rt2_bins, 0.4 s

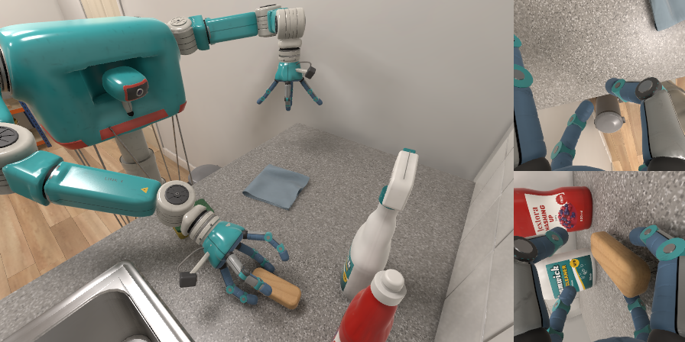R 741 -89 48, 89 20 -41, -44 63 -64, 80, tips 0 -47 123, 46 0 124, 0 47 125, -46 0 123. L 479 329 171, 7 -1 -100, 49 -87 4, 22, tips 0 17 123, 92 0 112, 0 -18 123, -93 0 111. Camera 882 -263 454, -54 59 -60, 74 67 -2

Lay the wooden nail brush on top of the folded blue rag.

0 143 131 128 128 128 128 96 128 128 128 127 128 127 128 127 127 128 128 128 128 128 128 128 128 128 211 128 128 128 128 128 128 128 128 128 128 128 128
